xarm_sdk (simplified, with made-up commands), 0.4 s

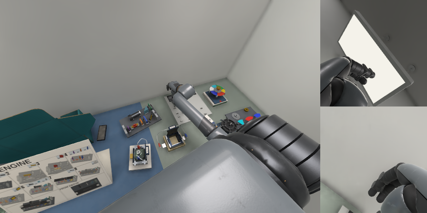R 573 -390 952, 27 -7 -96, 95 -15 28, 38, tips 17 23 124, 26 78 125, 6 78 125, -13 40 67. L 368 298 1714, 26 -60 76, -39 -78 -49, 96, tips 17 13 122, 29 -106 123, 6 -107 125, -18 -107 121. Base. Head -30 54. Camera 113 -36 1575, 51 -29 -81, -50 -87 0
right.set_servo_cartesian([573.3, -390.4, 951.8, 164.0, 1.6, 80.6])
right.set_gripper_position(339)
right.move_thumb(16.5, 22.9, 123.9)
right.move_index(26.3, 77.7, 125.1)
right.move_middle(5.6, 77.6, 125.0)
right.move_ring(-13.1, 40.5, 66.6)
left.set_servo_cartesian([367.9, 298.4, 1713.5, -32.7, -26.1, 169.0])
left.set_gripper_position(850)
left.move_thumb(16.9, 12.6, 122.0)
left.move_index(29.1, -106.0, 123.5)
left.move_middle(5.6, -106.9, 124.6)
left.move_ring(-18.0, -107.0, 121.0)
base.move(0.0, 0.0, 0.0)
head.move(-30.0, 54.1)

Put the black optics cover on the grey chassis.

right.set_servo_cartesian([574.0, -481.7, 935.9, 176.2, 0.4, 79.9])
right.set_gripper_position(210)
right.move_thumb(16.6, 27.7, 123.0)
right.move_index(25.6, 66.8, 124.1)
right.move_middle(5.6, 67.8, 124.1)
right.move_ring(-13.2, 40.5, 65.9)
left.set_servo_cartesian([368.3, 298.0, 1713.5, -32.7, -26.1, 169.0])
